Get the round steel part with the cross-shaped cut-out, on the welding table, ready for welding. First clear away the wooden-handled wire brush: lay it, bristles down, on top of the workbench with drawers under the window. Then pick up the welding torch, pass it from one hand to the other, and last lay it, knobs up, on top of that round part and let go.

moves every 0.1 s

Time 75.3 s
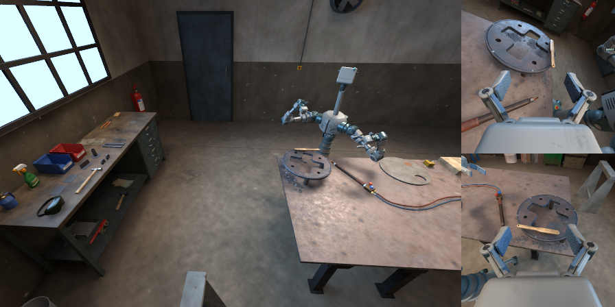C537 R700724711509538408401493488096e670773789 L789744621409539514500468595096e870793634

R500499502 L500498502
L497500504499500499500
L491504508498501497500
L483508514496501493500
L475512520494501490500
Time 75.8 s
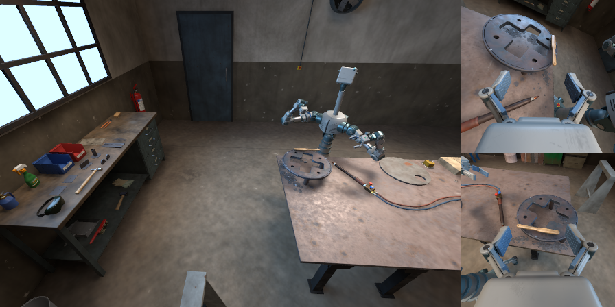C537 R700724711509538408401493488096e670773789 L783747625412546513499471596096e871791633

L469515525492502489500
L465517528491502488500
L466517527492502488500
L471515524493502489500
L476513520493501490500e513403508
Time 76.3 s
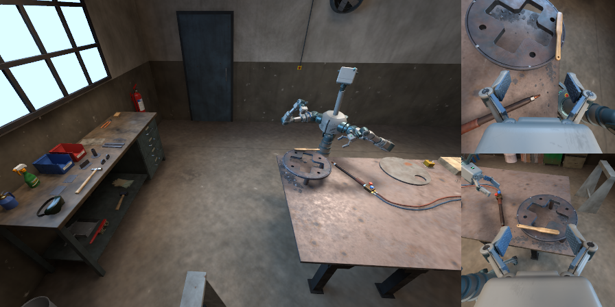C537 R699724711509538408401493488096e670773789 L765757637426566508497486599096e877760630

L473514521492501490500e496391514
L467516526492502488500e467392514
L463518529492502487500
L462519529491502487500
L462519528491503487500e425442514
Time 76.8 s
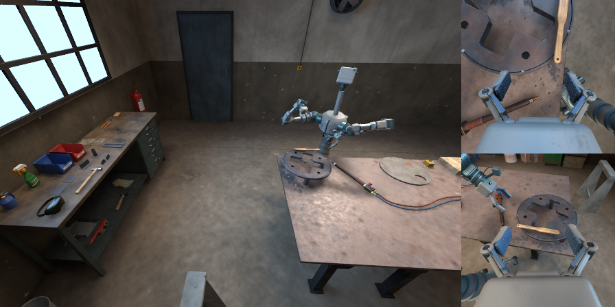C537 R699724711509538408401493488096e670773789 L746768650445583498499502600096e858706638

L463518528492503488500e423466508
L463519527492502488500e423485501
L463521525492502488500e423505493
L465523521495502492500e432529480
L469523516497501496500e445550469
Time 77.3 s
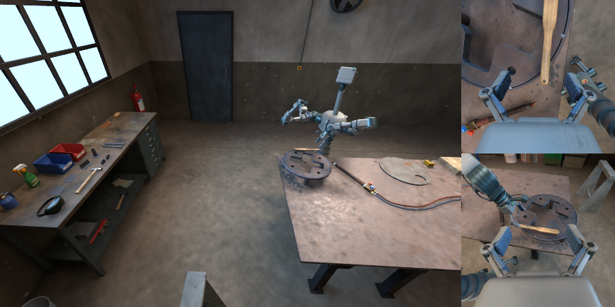C537 R699724712509538408401494488096e670773789 L726780663464592488505514599096e818702637

L478517510e462550472
L486512505e477540481
L494505502e488524490
hold
L501499500
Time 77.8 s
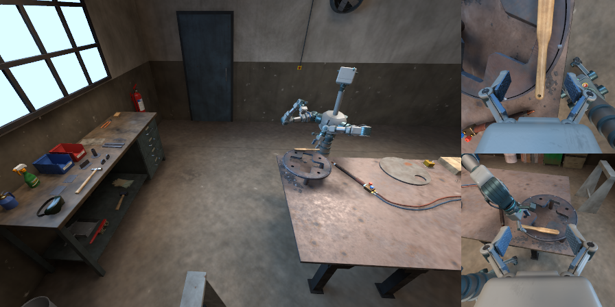C537 R699724712509538408401493488096e670773789 L720785665464592488505515599096e806718628

hold
hold
hold
L502498500
R502498500 L502497501
L502497501
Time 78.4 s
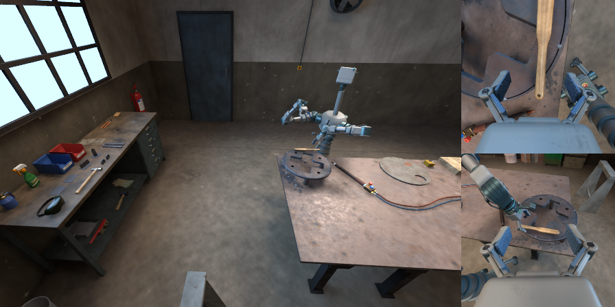C537 R699724712509538408401493488096e670773789 L721785665463592488505515599096e806718628

hold
hold
L498505500e494511496
L494512501500501500496e488522493
L490518501e482537490
L488522501500501500490e481551487
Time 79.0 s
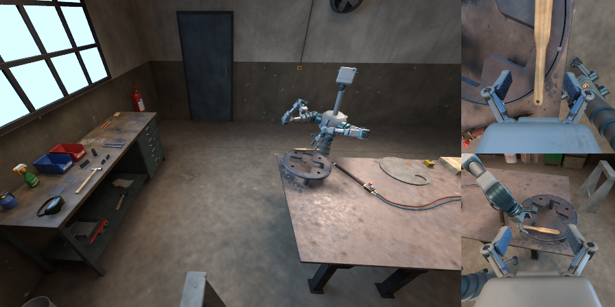C537 R699724712509538408401493488096e670773789 L718789666463592488506515599092e802726625

Re500502500 L491519501e486545490
L496513500500501501500e494530495
L499505500
hold
hold
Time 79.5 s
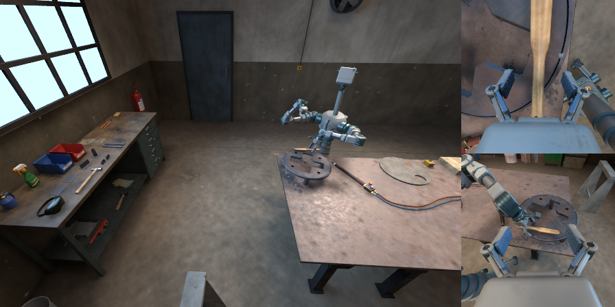C537 R699724712509538408401493488096e670773789 L715796666463592489507515599086e798740622

L501499500
hold
hold
L501499500500500500460
L501499500500500500460
L501499501500500500460
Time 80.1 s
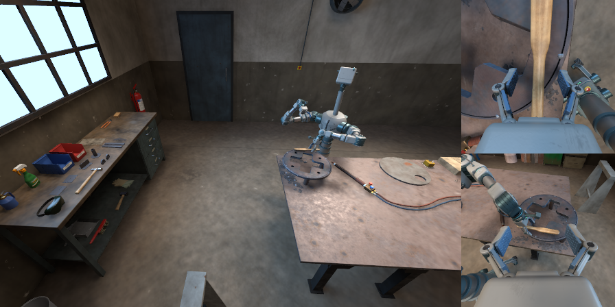C537 R699724712509538408401493488096e670773789 L715796666463592489507515599066e798740622

L502498501500500500460
L502498500500500500460
L501498500500500501465
hold
hold
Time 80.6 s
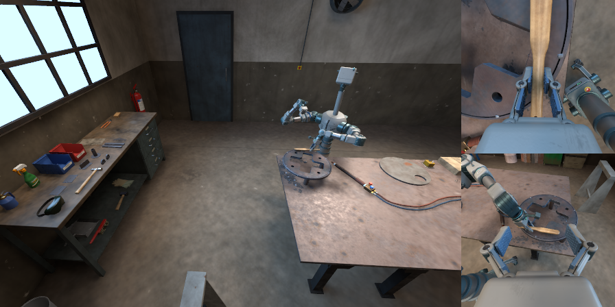C537 R699724712509538408401493488096e670773789 L715796666463592489507515599019e799740622

hold
L501498500500500500500
hold
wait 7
L502491500
L502481499
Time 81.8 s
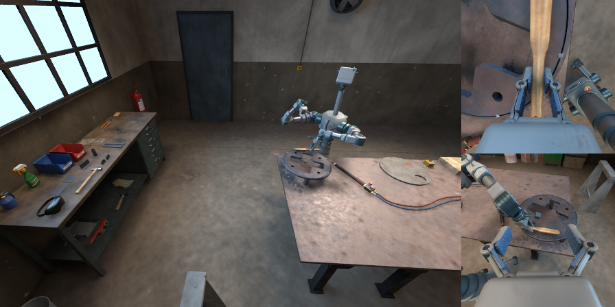C537 R699724711509538408401493488096e670773789 L715795666463592489507515599019e799739623

L505470495e509480502
L509464489500498500500e517469503
L517467477500492500500e528462504
L525475467500487500500e535471501
L529483460501486501500e539490495
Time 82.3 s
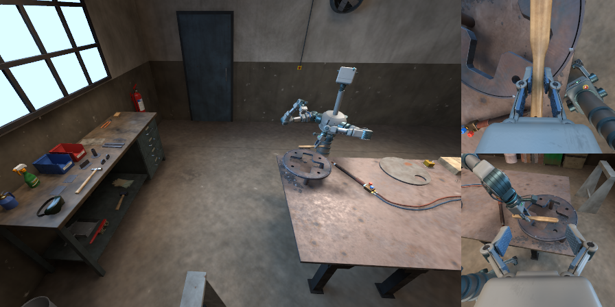C537 R699724712509538408401493488096e670773789 L721780656464592485497515599019e811723624

L531489458500486500500e537502492
L531492457500486500500e534507493
L530491457500486500500e534508494
L531491457499486500500e532509496
L530491458499486500500e530509497
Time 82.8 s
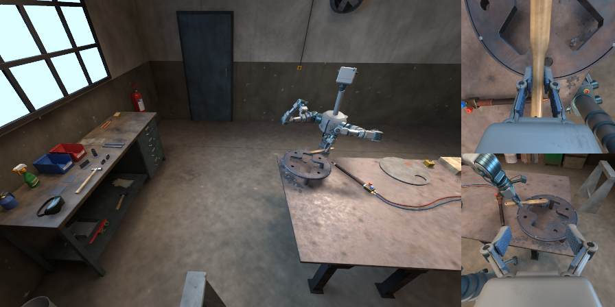C537 R699724711509538408401493488096e670773789 L738775633469592477471514595019e832726621

L528492462499487499500e525509498
L524492467499488499500
L518495475499491500500
L512496484499494500500
L506497493
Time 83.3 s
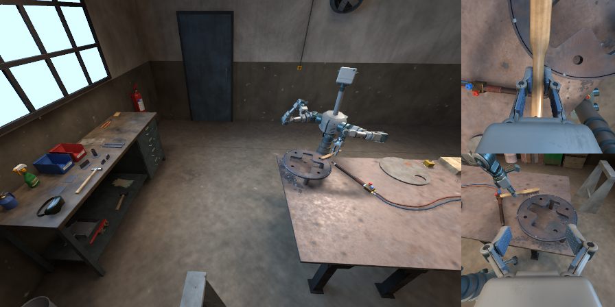C537 R700724711509538408401493488096e670773789 L749772617474592471454514588019e843730621

L502497499
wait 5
L500498502
hold
hold
hold
L500498501 B500498500
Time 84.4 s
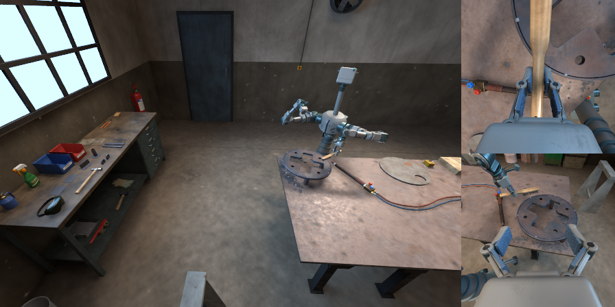C537 R700724711509538408401493488096e670773789 L749772617474592471454515587019e843729621

B501493500
B503486500
B505479500
B506471500
B507464500
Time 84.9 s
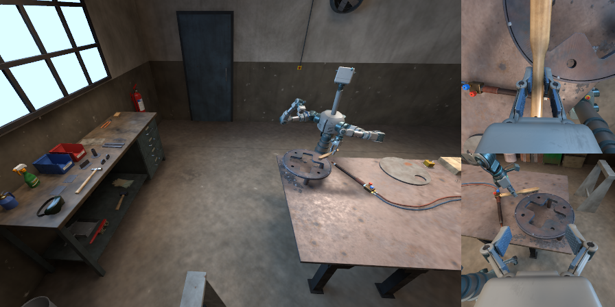C537 R693724716509539408401493488096e663773795 L743773621474592471454514587019e835729627

B509459500
B510454500
B511448500
B512443500
B513439500
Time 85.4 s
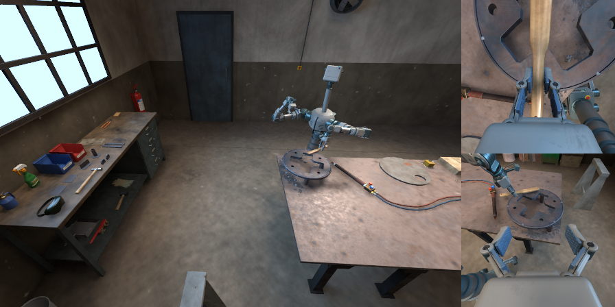C537 R672724734509538408401493488096e642773812 L721772639474592471454515587019e814729644

B514436500
B514433500
B514431500
B515430500
B515430500
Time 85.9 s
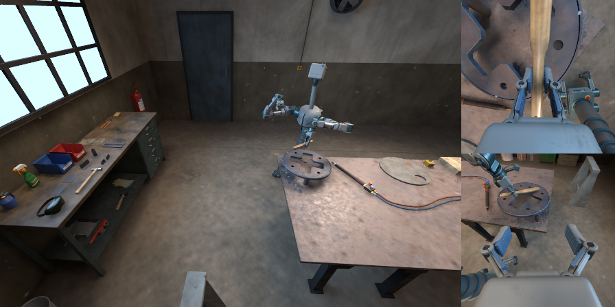C537 R642724757509538408401493488096e613773835 L692772663474592471454515587019e785729667

B514431500
L501498501 B514432500
L502497501500500501500 B514434500
L501498501 B514436500
B513440500
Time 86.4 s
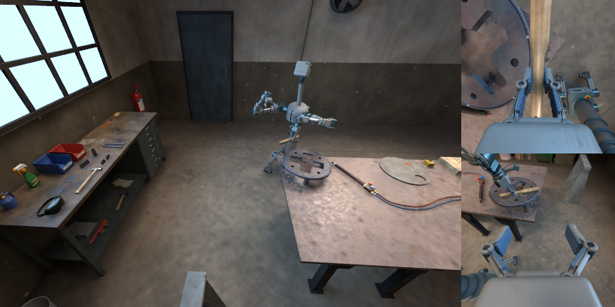C537 R613724781509538408401493488096e584773858 L662772686474592471454514587019e756730690

B512445500
B510450499
B509455499
B508460500
B507467500
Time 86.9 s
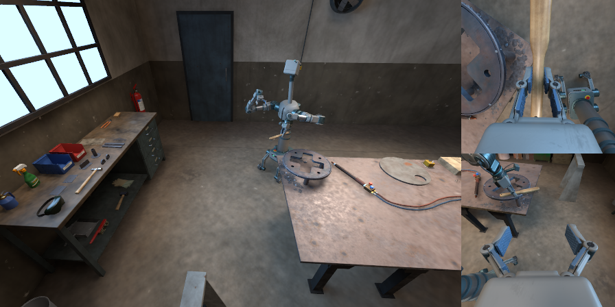C537 R591724799509538408401494488096e563773875 L641772704474592471454515587019e735730708

B506474500
B504481500
B502488500
B501495500
B502498500
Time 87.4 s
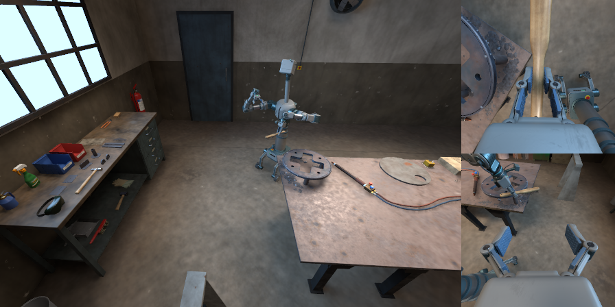C537 R584724805509538408401494488096e555772881 L633772710474592471454515587019e728730713

B504498499
B507496498
B510494497
B513492496
B516491495
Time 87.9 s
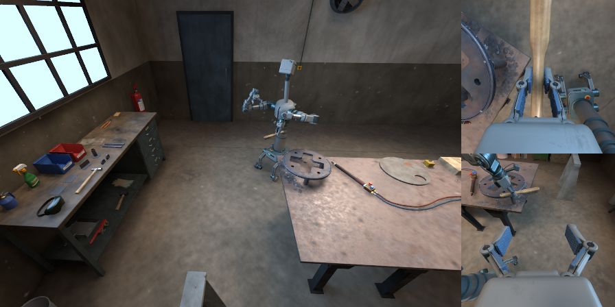C537 R579724804508538408401493489096e551773882 L628772709474592472455514588019e721730712

B519489494
B522488493
B524486492
B527485491
B530483491
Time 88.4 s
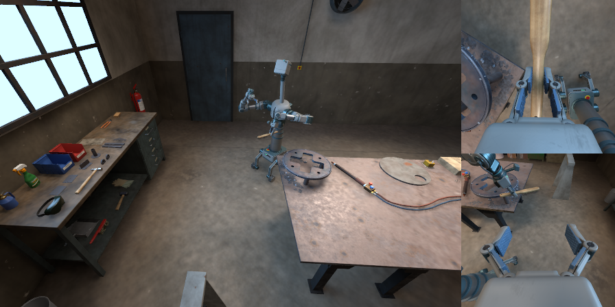C537 R564724805505538408401493491096e538773884 L610772708473592472457514589019e703729709

B532481490
B534479489
B537478488
B540477487
B542476486
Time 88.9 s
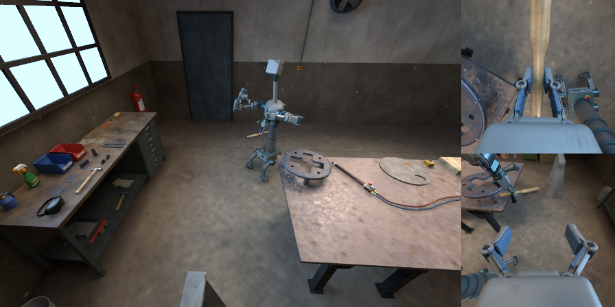C537 R540724807501538408400493496096e517773887 L582772709472592473461514591019e675729705

B544474486
B546472485
B548471484
B551470484
B552469483
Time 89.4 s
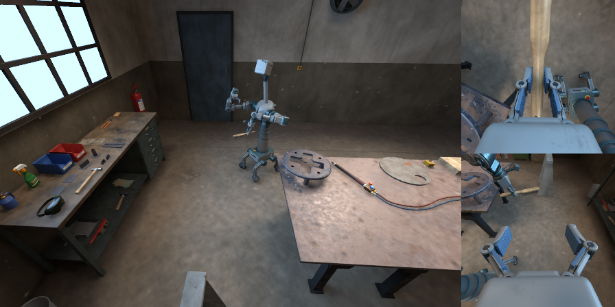C537 R508724812496538408400493502096e490773893 L544772711470592475466514593019e637729702

B554468483
B555468482
B557467481
B558465481
B560464481
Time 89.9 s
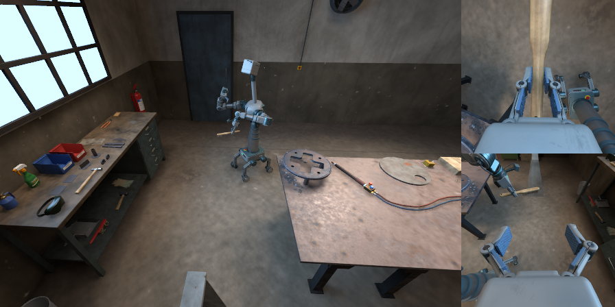C537 R471724819490538408401493509096e459773901 L500772716469592477473514595019e592729701

B561464481
B562463480
B563462479
B563462479
B564462480
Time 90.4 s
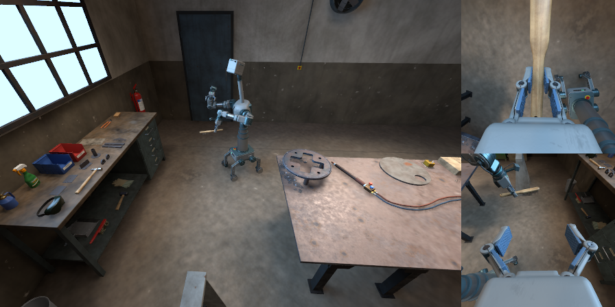C537 R430724831483538409402493516096e424773914 L451772726467592480480514597019e542729704

B565461479
B565461479
B565461479
B566461479
B566461479
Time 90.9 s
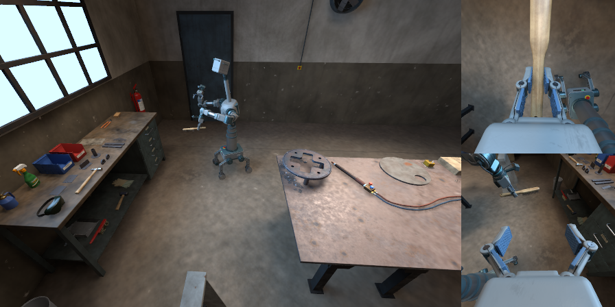C537 R389724846475538411403493524096e389773930 L401772740465592482488514598019e490729711

B565461479
B565461479
B565461479
B564461479
B564462479
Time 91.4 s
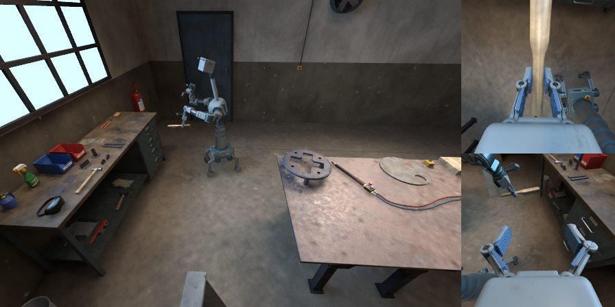C537 R348724865468538413405493532096e356773948 L352772759464592485496514599019e438729722

B563462479
B562463480
B561463480
B560464480
B559465481
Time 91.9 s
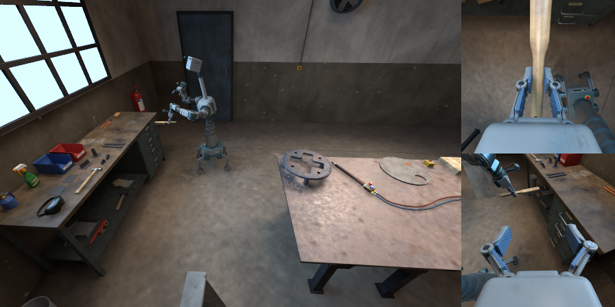C537 R312724886462538416408493539096e325773968 L307772780463592488504514599019e390729737

B558466482
B556467482
B554468482
B552469483
B551470484
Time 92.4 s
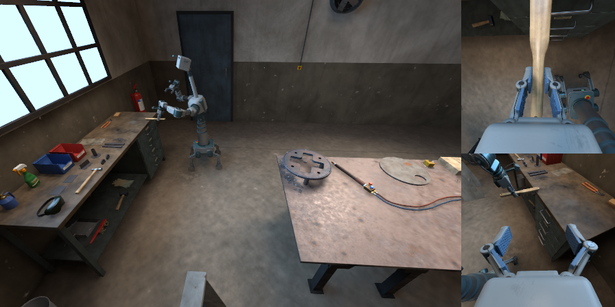C537 R280724907456538419411493545096e299773988 L268772801463592491510514598019e349730752

B549471484
B547472485
B545473486
B543475486
B541476486
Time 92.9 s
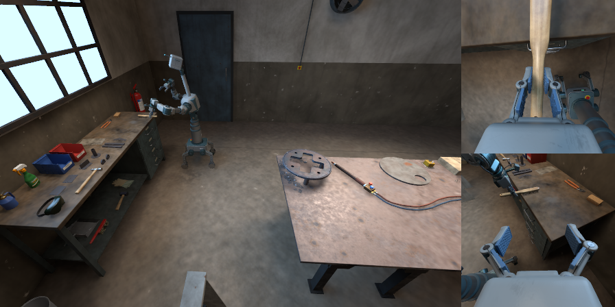C537 R255724927452538421414493550096e279773999 L237772821462592493516514598019e315730768

B538477487
B535479489
B533481490
B531482490
B528484491
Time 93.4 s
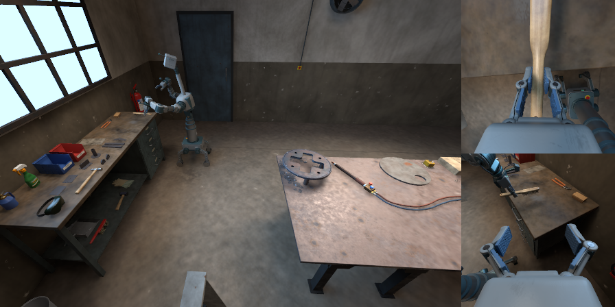C537 R237724942448538424416493554096e264773999 L215772838462592494520514597019e289729781

B525485492
B523487493
B520488494
B517490494
B514492495
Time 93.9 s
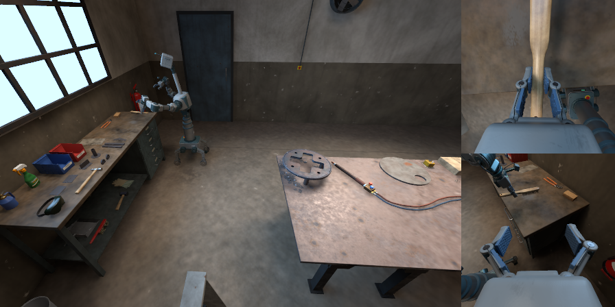C537 R226724952446538425417494556096e255773999 L201772848462592495523514596019e274730789

B511494496
B508495497
B505497499
hold
hold
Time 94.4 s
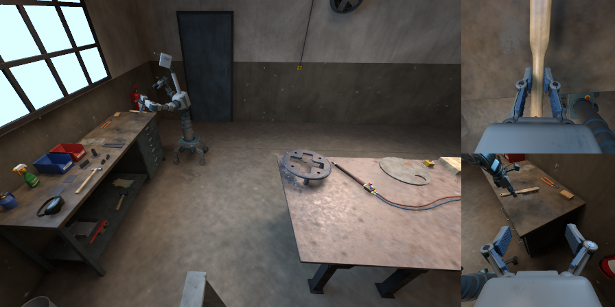C537 R222724955446538425418494557096e252773999 L196772852462592496524515596019e269730792

hold
hold
hold
hold
hold
L496500498
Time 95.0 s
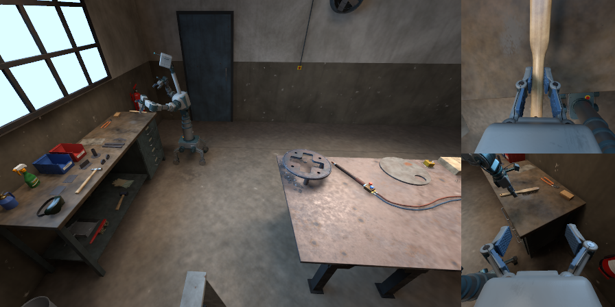C537 R223724955446538425418493557096e252773999 L197772851461592496524514596019e269730792

L488503495
L480507491
L473510488
L469516486
L469522486
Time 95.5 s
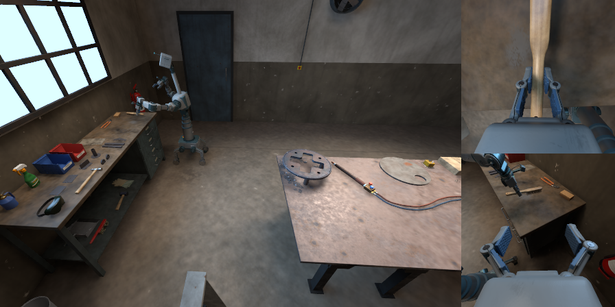C537 R223724955445538425418493557096e252773999 L184778846462593496524514596019e265731794

L476526489
L485526493e491505505
L492520496e494502504
L497512498e496498504
L500506499e497499503
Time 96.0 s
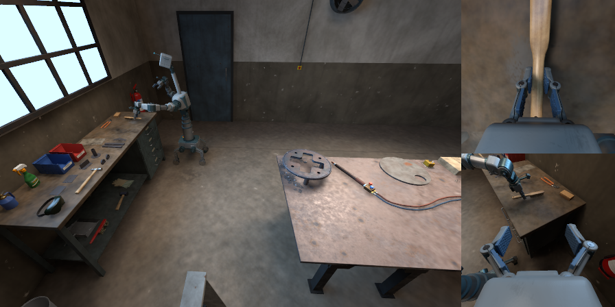C537 R223724955446538425418493557096e252773999 L176791842462592496524514596019e262733796

hold
hold
hold
L502499501
L501501501
L501503501
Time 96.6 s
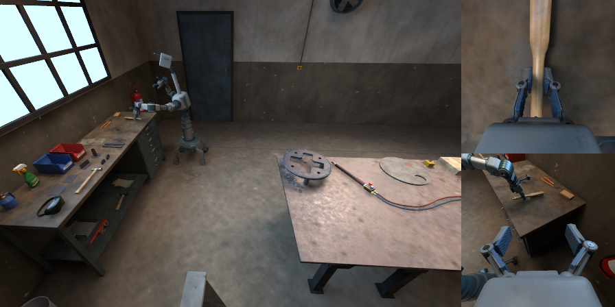C537 R223724955446538425418493557096e252773999 L176792842461592496524514596019e262733796

L501503501
L501503501
L502503500
L502497500
L501497500
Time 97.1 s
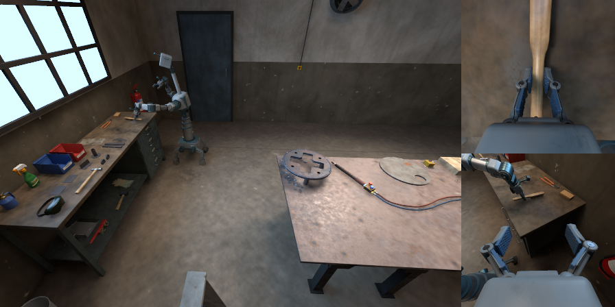C537 R223724955446538425418493557096e252773999 L176793842461592496523514596019e262733796

hold
hold
hold
hold
L501498500500500500540
L502498500500500500540
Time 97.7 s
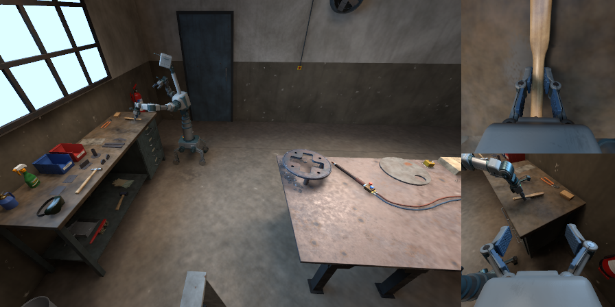C537 R223724955446538425418493557096e252773999 L176793842462592496524514596026e261733797

L502498501500500500540
L501498501500500500529
hold
hold
L503495500500500501513
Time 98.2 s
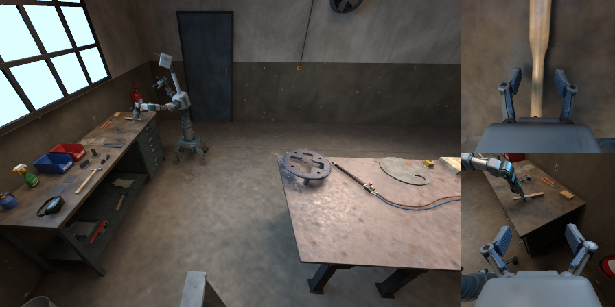C537 R223724955446538425418493557096e252773999 L176793842462592496524514596065e261733797

L506489500
L510479500500500500526
L515470499
L522467494501497500500
L528469486502493502500
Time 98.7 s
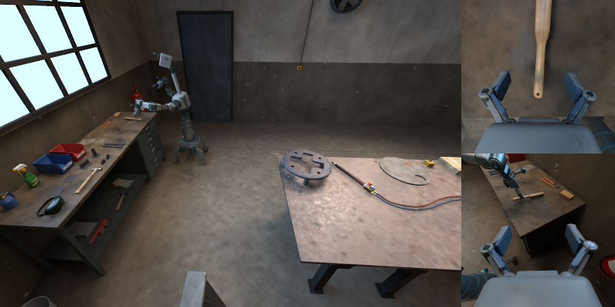C537 R223724955446538425418493557096e252773999 L184780840461592496520513597096e268730793

L533474477504490503500e531509478
L535481471505487503500e534517476
L535486468505486502500e534520478
L535487467505487502500e533524481
L534488469504487503500
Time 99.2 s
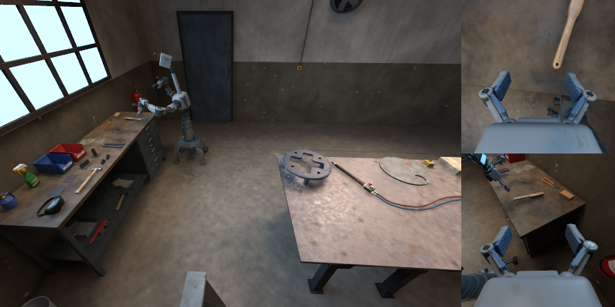C537 R223724955446538425418493557096e252773999 L202771824456589494497505600096e287739781

L531489472504488503500
L524491478503491502500
L517493485502493500500
L510495492501496500500
L505497498500498500500
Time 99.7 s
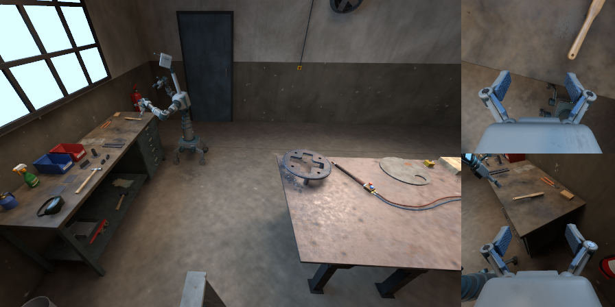C537 R223724955446538425418493557096e252773999 L212768815453588493484500599096e299750777

hold
hold
hold
R502496501e502498502 L501496501
R503490501e507489507 L501490501e501487501
R503482501500500501500e512480510 L502482501e503476501
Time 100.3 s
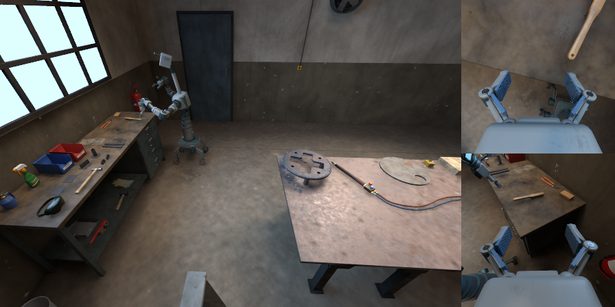C537 R223722955446538425418493557096e253770999 L212767815454588492483500599096e299748777

R503476501e513474509 L503474501e505468501
R503472502e511470507 L503471501e505462502
R502474501e509473505 L501474501e504464502
R500476501e508476504 L500476501e504465502
R500478501e508477503 L500478501e505465502
